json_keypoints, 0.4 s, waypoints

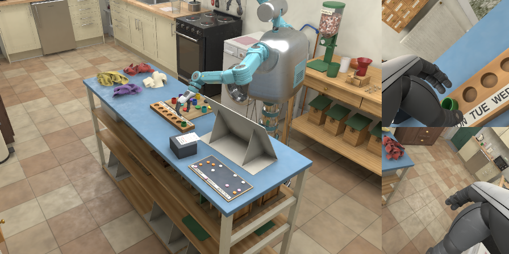R 488 -231 488, 0 0 -100, 100 0 0, 96, tips 15 -12 123, 21 106 124, 4 106 125. L 276 653 96, 0 0 -100, -24 -97 0, 42, tips 15 -18 124, 24 -76 125, 6 -75 125. Base. Camera -790 1971 1090, 51 -67 -55, -79 -61 0
{"right": {"points": [488.6, -230.9, 607.6, 430.5, -230.7, 487.6, 546.5, -230.7, 487.5], "thumb": [15.0, -12.0, 123.1], "index": [21.2, 105.6, 124.3], "middle": [4.0, 106.3, 125.3]}, "left": {"points": [276.0, 652.1, 216.0, 269.0, 622.2, 95.9, 283.8, 682.9, 96.1], "thumb": [15.4, -18.1, 124.2], "index": [23.6, -75.6, 125.2], "middle": [6.2, -75.4, 125.2]}, "base": [0.0, 0.0, 0.000]}

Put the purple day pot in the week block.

{"right": {"points": [488.9, -230.9, 607.4, 430.8, -230.6, 487.5, 546.8, -230.6, 487.4]}, "left": {"points": [377.0, 540.3, 226.0, 362.0, 513.0, 106.0, 391.7, 568.0, 106.1], "thumb": [15.5, -18.1, 124.2], "index": [23.6, -75.7, 125.2], "middle": [6.2, -75.9, 125.2]}}
